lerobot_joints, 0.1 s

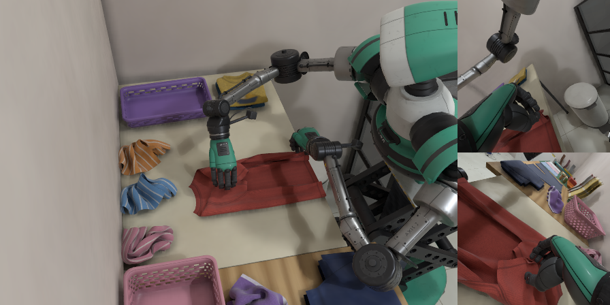R joints 81 40 -69 85 99 -73 -52, 557 -100 787, -2 -5 -100, 1 100 -5, 29, tips 15 26 124, 21 70 125, 4 70 125, -12 68 122, -27 70 109. L joints 67 28 -78 128 57 -48 3, 298 -150 808, 0 -31 -95, 0 95 -31, 0, tips 16 -42 123, 21 -56 125, 4 -54 125, -13 -51 122, -27 -53 109. Torso joints 150. Base. Camera 733 790 1772, -14 -71 -69, -98 19 0
{"right_j1.pos": 81.4, "right_j2.pos": 39.9, "right_j3.pos": -68.6, "right_j4.pos": 84.5, "right_j5.pos": 98.9, "right_j6.pos": -72.6, "right_j7.pos": -51.8, "right_grip.pos": 30, "right_thumb_x.pos": 15.0, "right_thumb_y.pos": 25.6, "right_thumb_z.pos": 124.3, "right_index_x.pos": 21.0, "right_index_y.pos": 69.7, "right_index_z.pos": 125.2, "right_middle_x.pos": 4.2, "right_middle_y.pos": 69.8, "right_middle_z.pos": 125.3, "right_ring_x.pos": -12.4, "right_ring_y.pos": 67.8, "right_ring_z.pos": 121.6, "right_little_x.pos": -27.3, "right_little_y.pos": 69.7, "right_little_z.pos": 109.5, "left_j1.pos": 67.4, "left_j2.pos": 28.1, "left_j3.pos": -78.1, "left_j4.pos": 127.9, "left_j5.pos": 56.8, "left_j6.pos": -48.5, "left_j7.pos": 3.2, "left_grip.pos": 0, "left_thumb_x.pos": 15.7, "left_thumb_y.pos": -42.3, "left_thumb_z.pos": 122.8, "left_index_x.pos": 21.1, "left_index_y.pos": -56.1, "left_index_z.pos": 124.9, "left_middle_x.pos": 4.3, "left_middle_y.pos": -54.4, "left_middle_z.pos": 124.6, "left_ring_x.pos": -12.6, "left_ring_y.pos": -51.2, "left_ring_z.pos": 121.8, "left_little_x.pos": -27.3, "left_little_y.pos": -53.5, "left_little_z.pos": 109.4, "t1.pos": 150.1, "forward.pos": 0.0, "left.pos": 0.0, "turn_left.pos": 0.0}

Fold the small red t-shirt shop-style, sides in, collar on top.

{"right_j1.pos": 81.4, "right_j2.pos": 39.5, "right_j3.pos": -68.6, "right_j4.pos": 84.5, "right_j5.pos": 98.7, "right_j6.pos": -72.4, "right_j7.pos": -51.4, "right_grip.pos": 24, "right_thumb_x.pos": 15.0, "right_thumb_y.pos": 27.8, "right_thumb_z.pos": 124.1, "right_index_x.pos": 21.0, "right_index_y.pos": 66.2, "right_index_z.pos": 124.7, "right_middle_x.pos": 4.2, "right_middle_y.pos": 67.3, "right_middle_z.pos": 124.9, "right_ring_x.pos": -12.4, "right_ring_y.pos": 65.5, "right_ring_z.pos": 121.6, "right_little_x.pos": -27.0, "right_little_y.pos": 67.5, "right_little_z.pos": 109.4, "left_j1.pos": 67.4, "left_j2.pos": 28.1, "left_j3.pos": -78.1, "left_j4.pos": 127.9, "left_j5.pos": 56.8, "left_j6.pos": -48.5, "left_j7.pos": 3.2, "left_grip.pos": 0, "left_thumb_x.pos": 16.4, "left_thumb_y.pos": -47.8, "left_thumb_z.pos": 120.5, "left_index_x.pos": 20.4, "left_index_y.pos": -51.9, "left_index_z.pos": 123.7, "left_middle_x.pos": 4.2, "left_middle_y.pos": -53.5, "left_middle_z.pos": 124.1, "left_ring_x.pos": -12.6, "left_ring_y.pos": -51.2, "left_ring_z.pos": 121.8, "left_little_x.pos": -27.2, "left_little_y.pos": -53.4, "left_little_z.pos": 109.4, "t1.pos": 150.1, "forward.pos": 0.0, "left.pos": 0.0, "turn_left.pos": 0.0}
